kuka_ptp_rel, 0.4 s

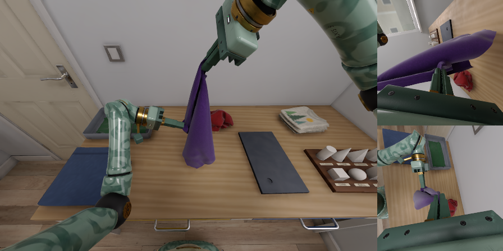R joints 102 29 -57 108 121 -112 17, 483 -46 471, 42 43 -80, 88 2 47, 2. L joints 33 -6 3 99 113 -129 -126, 487 30 249, 4 -94 -35, 42 33 -85, 2. Torso joints 341. Base. Head 0 46. Camera 146 0 599, 70 0 -72, 0 -100 0

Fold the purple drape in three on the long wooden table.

R: GRIP(2.0)
L: GRIP(0.0)
